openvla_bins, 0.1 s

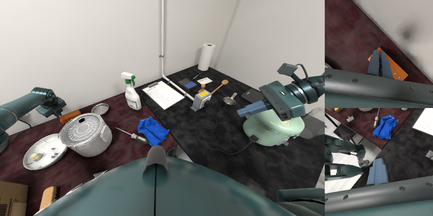R 274 16 371, -70 42 58, 13 -73 68, 0. L -643 42 668, -40 50 77, 39 -66 64, 4. Base. Head -2 47. Camera 580, 0 -68 -74

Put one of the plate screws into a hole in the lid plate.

128 128 128 128 128 128 7 133 125 121 128 128 128 12 128 128 128 128 128
